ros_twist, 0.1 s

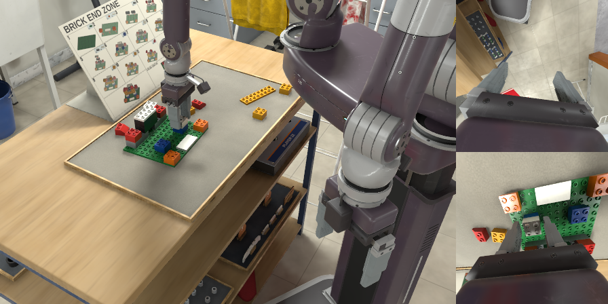R 272 -444 52, 0 1 -100, 82 58 0, 46. L 317 265 259, 0 0 -100, 0 100 0, 94. Base. Camera 713 592 832, -39 -68 -62, -87 49 1

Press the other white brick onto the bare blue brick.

right_twist: {linear: {x: 0.000, y: 0.000, z: 0.000}, angular: {x: 0.00, y: 0.00, z: 0.00}}
right_gripper: {position: 0.046}
left_twist: {linear: {x: 0.000, y: 0.000, z: 0.000}, angular: {x: 0.00, y: 0.00, z: 0.00}}
left_gripper: {position: 0.094}
cmd_vel: {linear: {x: 0.000, y: 0.000}, angular: {z: 0.00}}
